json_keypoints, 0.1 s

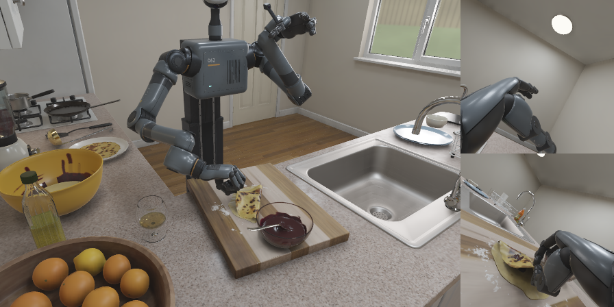R 638 -252 75, 38 41 -83, 56 61 56, 0, tips 17 36 107, 24 48 108, 6 44 67, -13 42 60. L 563 -30 549, 55 -81 -21, -81 -47 -36, 96, tips 17 13 122, 29 -106 124, 6 -107 125, -18 -107 121. Camera 1288 -695 602, -76 48 -45, 53 85 1
{"right": {"points": [592.5, -301.2, 174.5, 632.1, -258.2, 69.2, 643.3, -246.0, 80.3], "thumb": [17.1, 36.1, 107.1], "index": [24.0, 47.8, 108.0], "middle": [5.6, 43.8, 67.4], "ring": [-13.4, 41.8, 59.6]}, "left": {"points": [496.5, 67.1, 574.2, 516.0, -56.6, 528.4, 610.0, -2.6, 569.6], "thumb": [16.8, 12.6, 122.0], "index": [29.1, -105.9, 123.5], "middle": [5.6, -106.9, 124.6], "ring": [-18.0, -107.0, 121.0]}}

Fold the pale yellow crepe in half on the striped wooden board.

{"right": {"points": [588.2, -306.9, 161.0, 626.8, -264.1, 55.2, 638.3, -251.6, 66.4], "thumb": [17.4, 38.6, 106.0], "index": [24.0, 44.8, 105.9], "middle": [5.6, 43.8, 67.9], "ring": [-13.3, 41.5, 59.8]}, "left": {"points": [496.6, 67.3, 574.1, 516.1, -56.4, 528.3, 610.1, -2.4, 569.6]}}
